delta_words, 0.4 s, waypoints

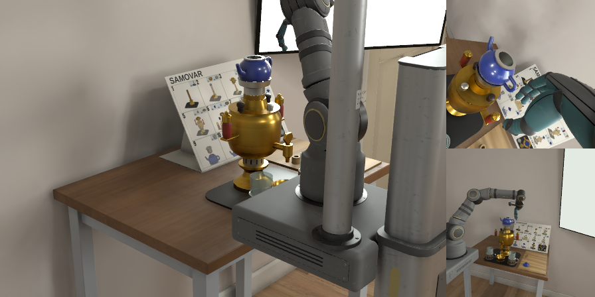R 186 345 1697, 1 100 1, -95 0 32, 38, tips 13 15 104, 17 65 105, 3 66 105. Base. Camera 730, 0 35 94, 100 1 0

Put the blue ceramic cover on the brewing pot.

R right 72 down 78 away 26 cw 10 close 7t500505500i500495500m500496500 B500500500
